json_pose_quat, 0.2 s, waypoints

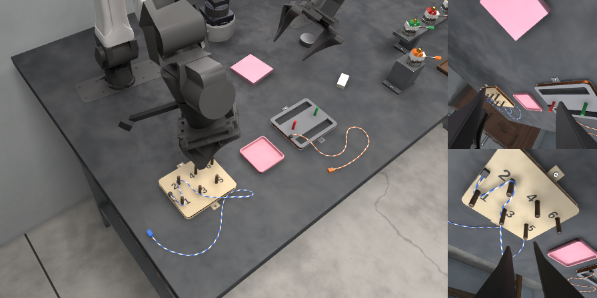R 398 -281 79, 32 27 -91, -86 50 -15, 24. L 250 38 110, 13 -64 -75, 69 61 -40, 75. Camera 743 -493 651, -48 37 -80, 53 84 7
{"right": {"position": [0.398, -0.281, 0.079], "rotation": [0.210, -0.501, 0.839, 0.033], "gripper": 0.024}, "left": {"position": [0.250, 0.038, 0.110], "rotation": [0.186, 0.328, 0.877, -0.298], "gripper": 0.075}}

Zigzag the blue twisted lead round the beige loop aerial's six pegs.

{"right": {"position": [0.427, -0.275, 0.080], "rotation": [0.220, -0.456, 0.860, 0.065]}}
